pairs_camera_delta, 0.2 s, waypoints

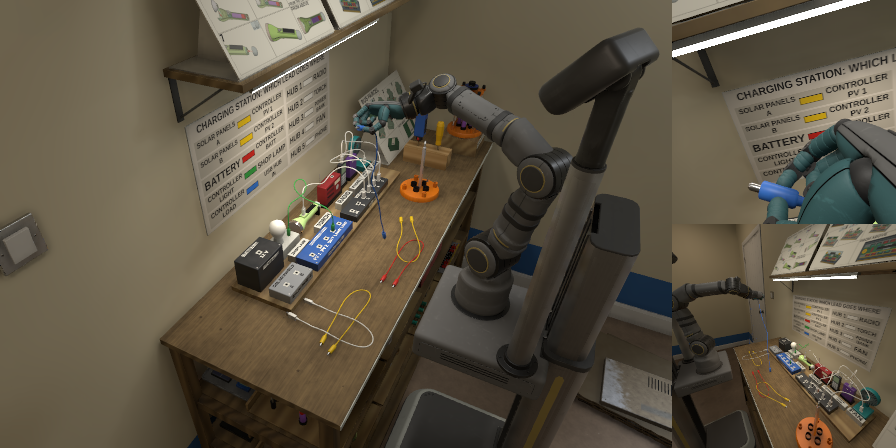R 55 -221 1114, -64 75 -17, -68 -44 59, 1, tips 13 28 91, 15 46 92, 5 38 52. Base. Camera 1002, 0 -80 -60

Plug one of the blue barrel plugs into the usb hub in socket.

grip=-1 thumb thumb_x=+2 thumb_y=+12 thumb_z=-6 index index_x=+3 index_y=-12 index_z=-8 middle middle_x=+0 middle_y=+0 middle_z=+0 | base forward=+0 left=+0 turn_left=+0.0
